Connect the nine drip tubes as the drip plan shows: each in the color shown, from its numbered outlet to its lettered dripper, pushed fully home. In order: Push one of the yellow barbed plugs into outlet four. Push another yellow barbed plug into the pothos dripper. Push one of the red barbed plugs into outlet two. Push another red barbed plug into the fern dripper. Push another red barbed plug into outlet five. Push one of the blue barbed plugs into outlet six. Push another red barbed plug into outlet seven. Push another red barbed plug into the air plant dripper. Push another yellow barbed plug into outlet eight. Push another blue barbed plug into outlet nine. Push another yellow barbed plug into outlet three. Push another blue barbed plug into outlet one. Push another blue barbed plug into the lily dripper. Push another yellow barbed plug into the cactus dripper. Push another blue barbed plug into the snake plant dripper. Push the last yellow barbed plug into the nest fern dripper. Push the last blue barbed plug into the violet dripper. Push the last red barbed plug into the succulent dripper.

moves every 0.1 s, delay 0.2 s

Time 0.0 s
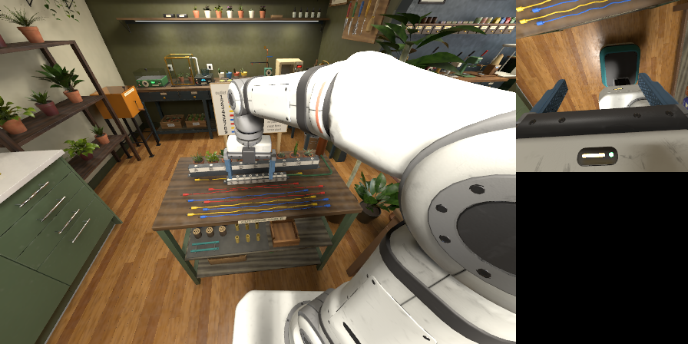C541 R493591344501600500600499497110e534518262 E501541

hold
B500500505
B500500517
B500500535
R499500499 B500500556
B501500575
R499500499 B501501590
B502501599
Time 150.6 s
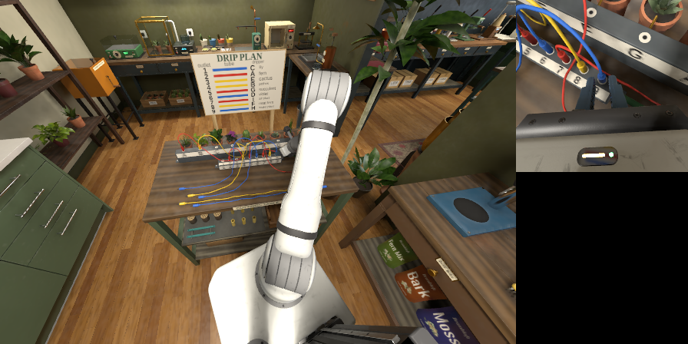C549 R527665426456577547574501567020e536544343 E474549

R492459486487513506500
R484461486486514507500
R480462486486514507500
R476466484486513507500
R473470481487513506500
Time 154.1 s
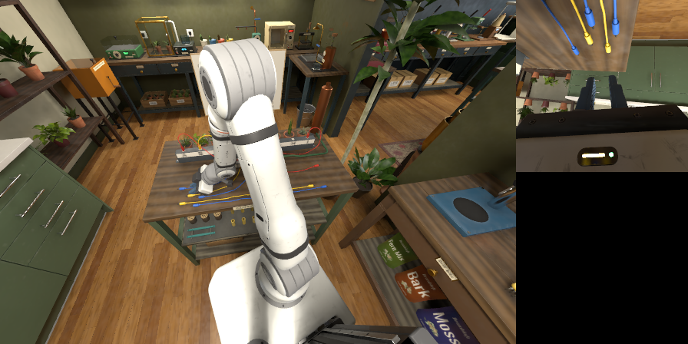C549 R425658354427568507502512401020e485532323 E474549

R494520496494507503500
hold
hold
hold
hold
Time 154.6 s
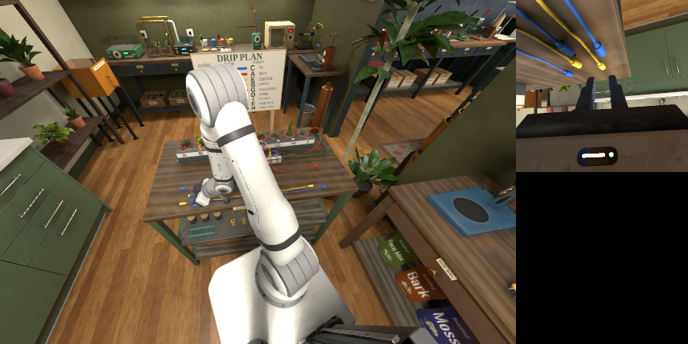C549 R422669352424564508490500401020e478540329 E474549

R489503501500495500500
R478507502500489500500
R471511503500485500500
R472513503500484500500
R479517503500487501500
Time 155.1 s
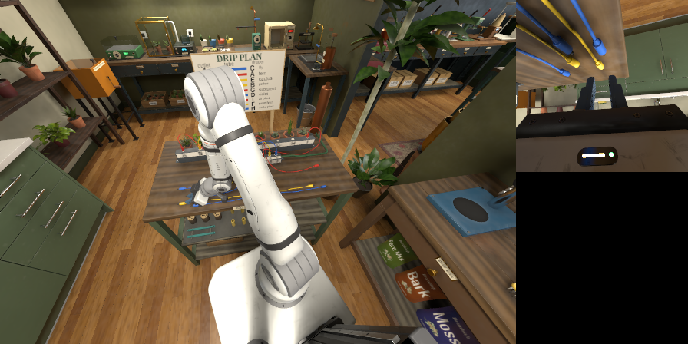C549 R416670353424565501499500400020e475543332 E474549

R486520502500491501500
R494519501
R498513500
R500506499
R500502500
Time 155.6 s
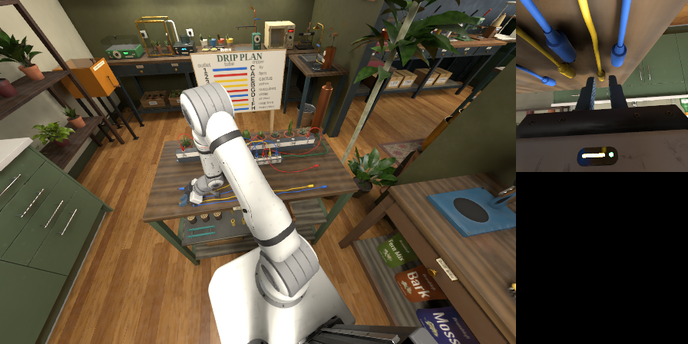C549 R408679354424564488516500401020e469553338 E474549

R500502500500500499500
hold
hold
R500502500500500500480
hold
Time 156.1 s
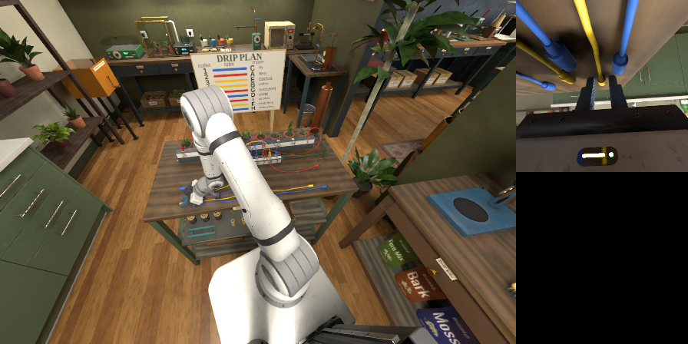C549 R408680354424564488516500401020e469553339 E474549

hold
R500502500
hold
hold
R500495501501500498500
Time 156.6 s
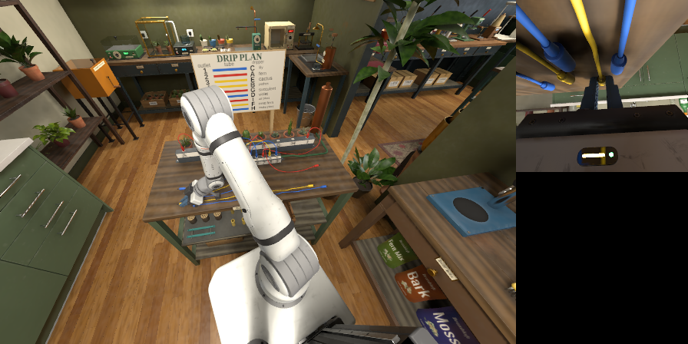C549 R408680354424564487516500401011e469553339 E474549

R500482501502499497500
R503467503505497494500
R507456506508494490500
R511453510510492487500
R515453515511492485500
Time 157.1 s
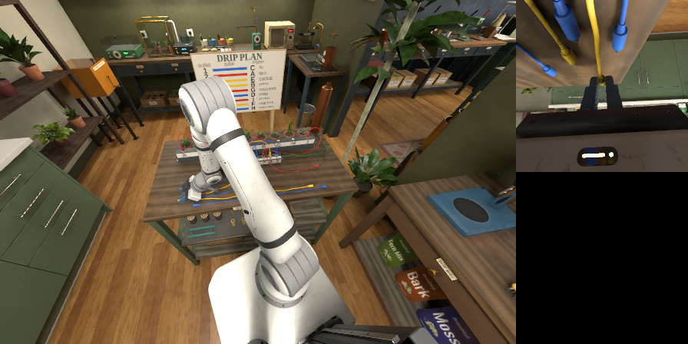C549 R409669355430570488521504402011e474543330 E474549

R518454518511492485500
R519455519511491485500
R520457520511491485500
R522460523512492485500
R526464526512492485500
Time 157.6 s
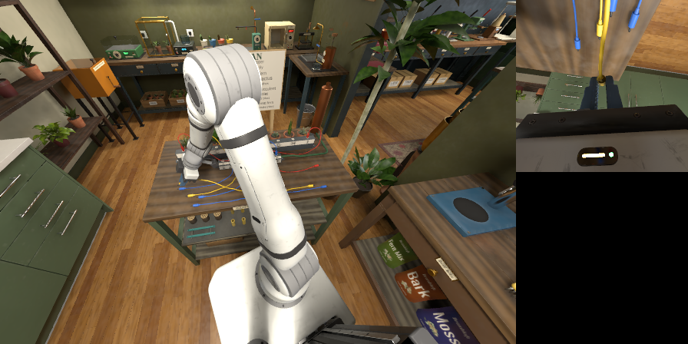C549 R418646363451587494538515409011e486528314 E474549

R530469529511491485500
R532475532511491484500
R534480534511492484500
R535485535511492485500
R536489536511492485500
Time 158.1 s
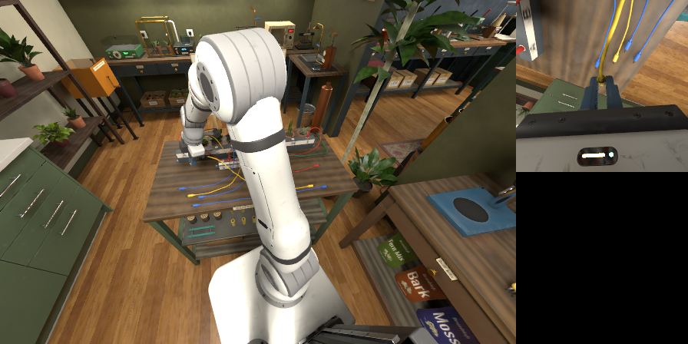C549 R433631378475597508555521419011e492524309 E474549

R537494537511491484500
R537497538511491484500
R537502537511492485500
R537507538512492485500
R535516536512492484500
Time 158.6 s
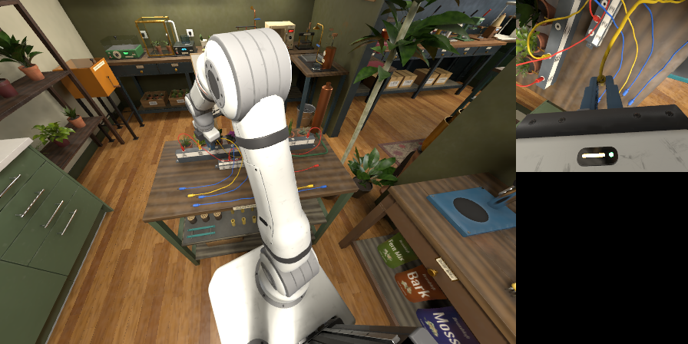C549 R451627397498597524572519433011e494525312 E474549

R532524535511491484500
R526533531511491485500
R521540527512492485500
R515545522512492485500
R510548517511492485500
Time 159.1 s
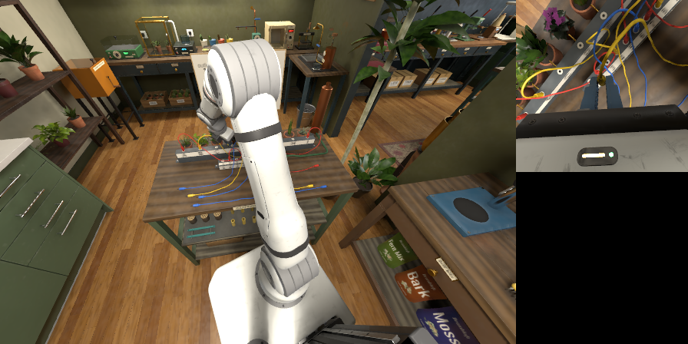C549 R465639413517588544584510447011e490530322 E474549

R506546512509493487500
R503539507507495491500
R500527504504497495500
R500513501
hold
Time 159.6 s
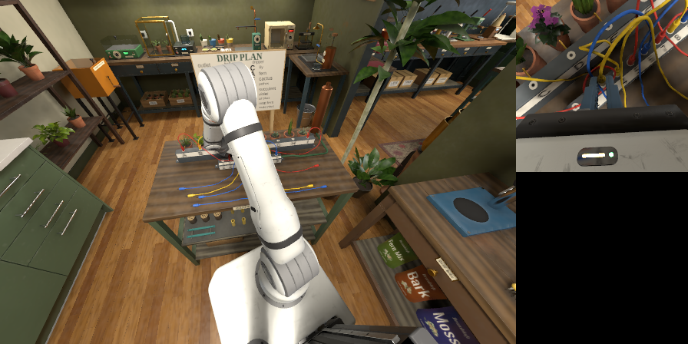C549 R468659419527577558590501457011e482541334 E474549

hold
R501500500
hold
hold
R501500500
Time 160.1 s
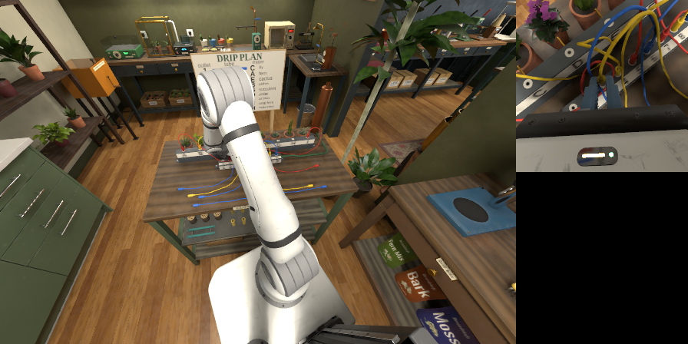C549 R468660419527577558590500457011e481542334 E474549

hold
hold
hold
R501506501
R501512502
R501515503
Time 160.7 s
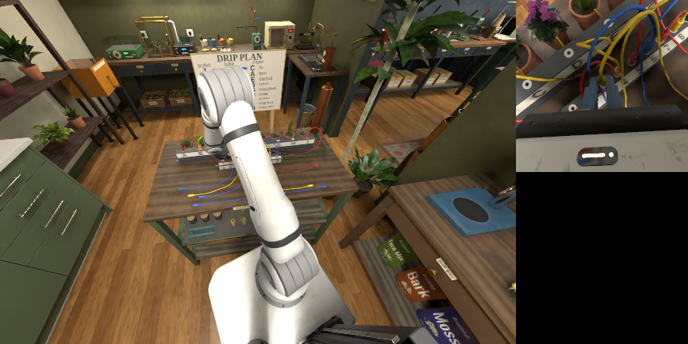C549 R468660419527577558590500457011e481542335 E474549

R501515502
R501514500
R500513500
hold
R500506500
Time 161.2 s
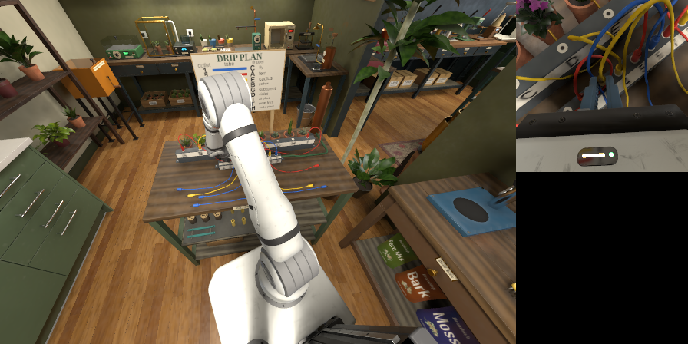C549 R469668420527577558590500457011e479547339 E474549

hold
hold
hold
hold
hold
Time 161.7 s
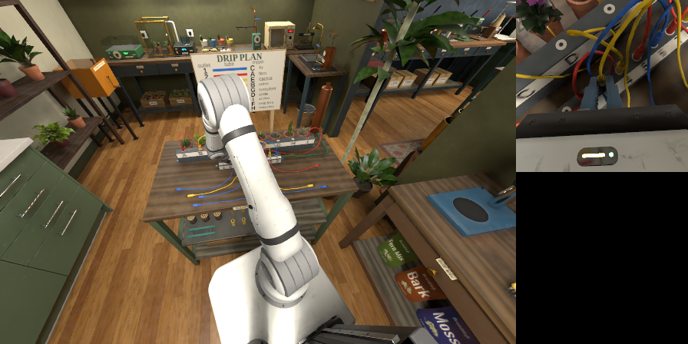C549 R469669420527577559591501458011e479547339 E474549

hold
hold
hold
hold
hold
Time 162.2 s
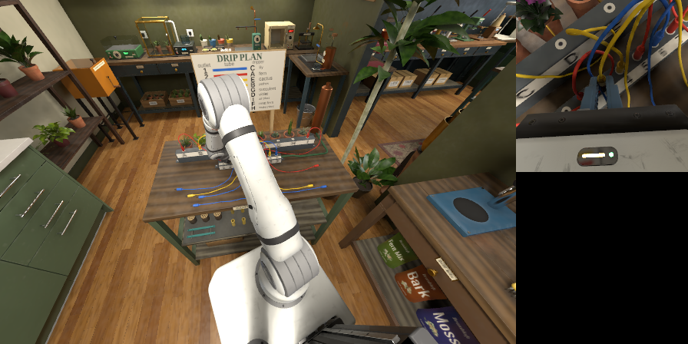C549 R469669420527577558591501458011e479547339 E474549

hold
R501507500
R501512500
R501515500
R501517500
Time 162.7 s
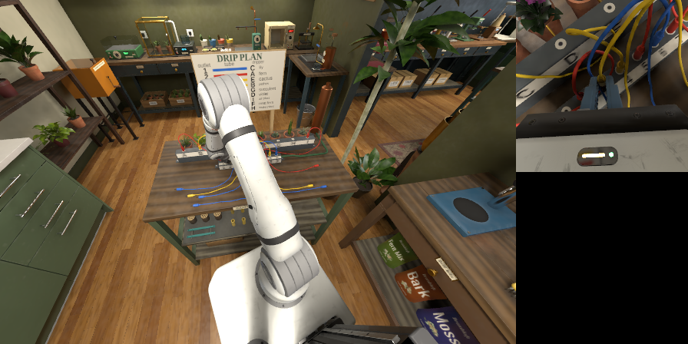C549 R468669421527576559591501457011e479548340 E474549

R501516500
hold
R501510500497500500500
R501505500
R501504500
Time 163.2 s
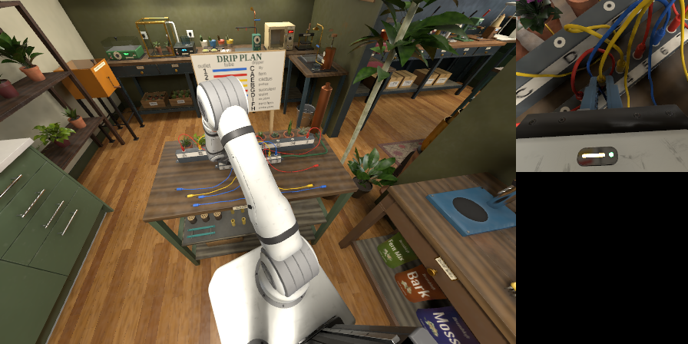C548 R468670421527575560590501457011e478549341 E474549

hold
hold
R501502500
R501501500499500500510
R501501500499500500506
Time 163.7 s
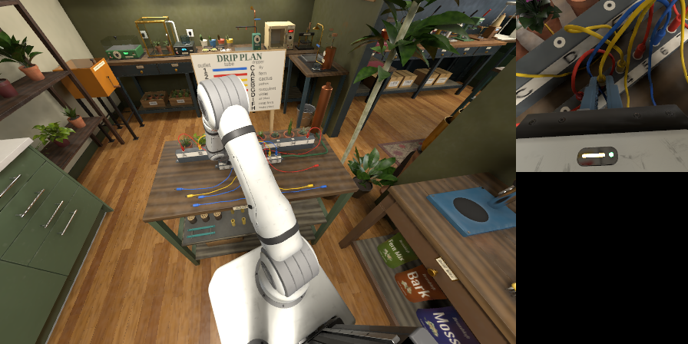C549 R468670420527576559591501458011e479548340 E474549

hold
hold
hold
R500498500
R500496499
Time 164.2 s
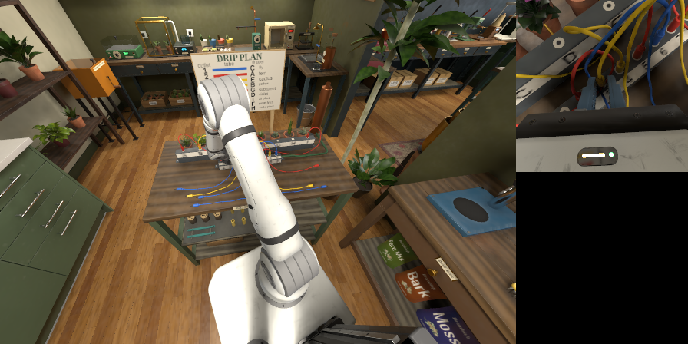C549 R469670420527577558591500458017e479548340 E474549

R500496499
hold
hold
hold
hold
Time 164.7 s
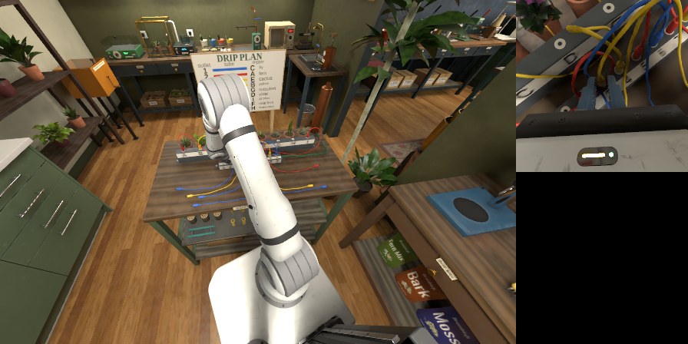C549 R469669420527577558591500458017e479547339 E474549

hold
hold
R499500500
hold
hold
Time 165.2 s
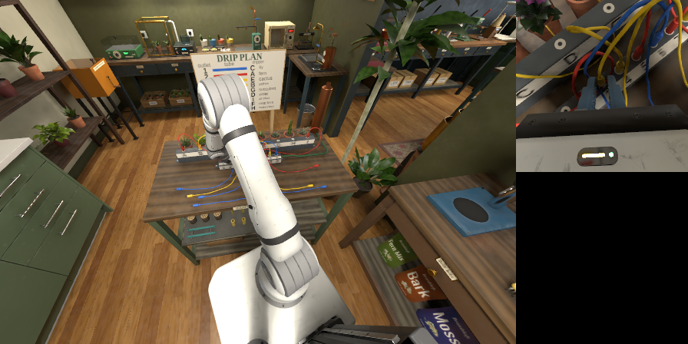C549 R469669420527577558591500458017e479547339 E474549

hold
R501501500
R500502500500500500483
hold
hold
hold
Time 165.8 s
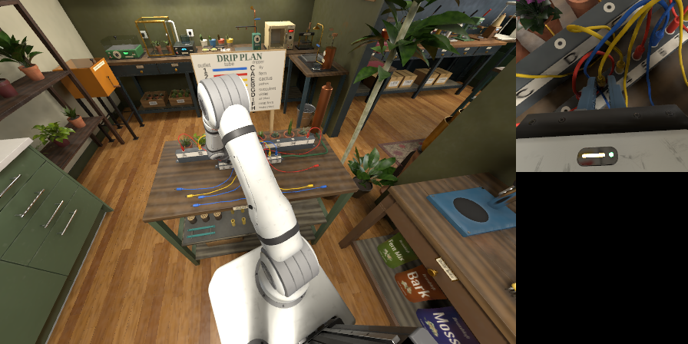C549 R468669420527577558591500458013e479547339 E474549

hold
R501498500
R501495500
R501492500
R501490499
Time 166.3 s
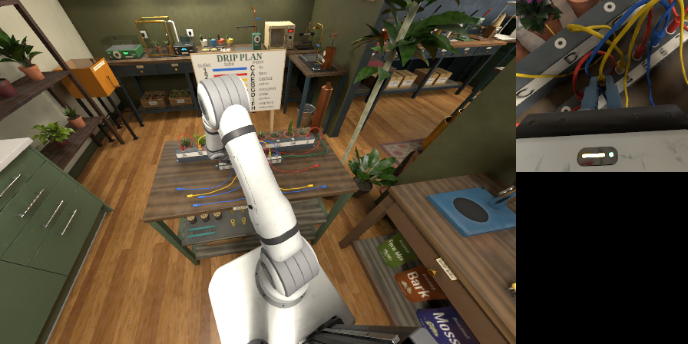C549 R469669420527577558591500458011e479547339 E474549

R500491499
R500494499
hold
R500498500
hold
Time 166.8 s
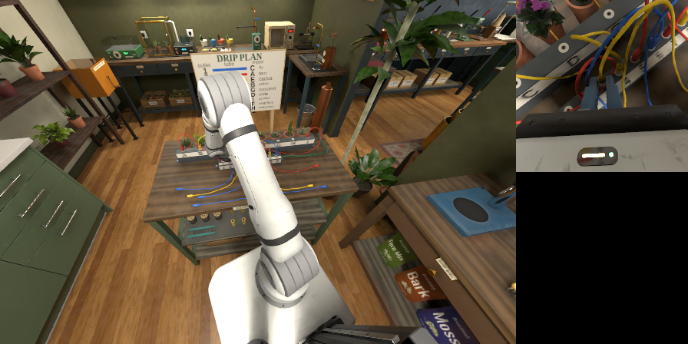C549 R469666420527577558591500458011e480545337 E474549

hold
hold
hold
hold
hold
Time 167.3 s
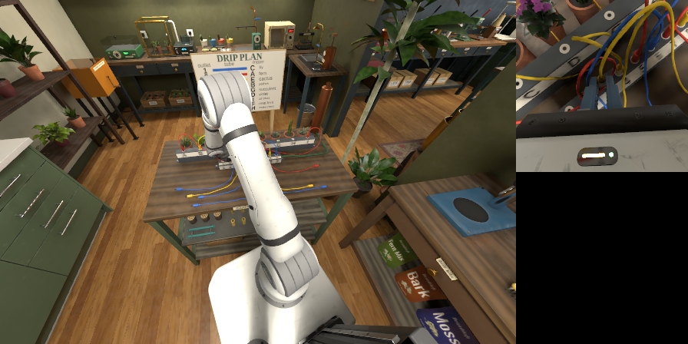C549 R469665420527577558591500458011e480545337 E474549

hold
hold
hold
hold
hold
